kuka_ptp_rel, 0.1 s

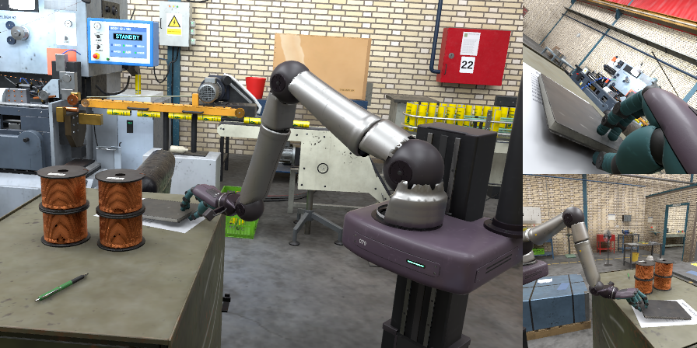R joints 84 67 0 95 0 -63 -2, 144 -652 1072, 5 -70 -71, 11 -71 70, 19, tips 15 28 126, 25 60 127, 7 62 126, -10 43 57, -21 41 52. Torso joints 922. Camera 932 505 1564, -65 -71 -26, -74 67 6

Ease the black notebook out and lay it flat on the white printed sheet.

PTP_REL {A1 0.09, A2 -0.63, A3 -0.12, A4 0.53, A5 -0.18, A6 0.78, A7 0.05}
GRIP(18.4)
SET_thumb({thumb_x -0.1, thumb_y -10.1, thumb_z 0.1})
SET_index({index_x 0.8, index_y 8.0, index_z -1.0})
SET_middle({middle_x -0.1, middle_y 8.0, middle_z 0.0})
SET_ring({ring_x 0.0, ring_y -2.3, ring_z 2.3})
SET_little({little_x 0.0, little_y -1.0, little_z 1.1})
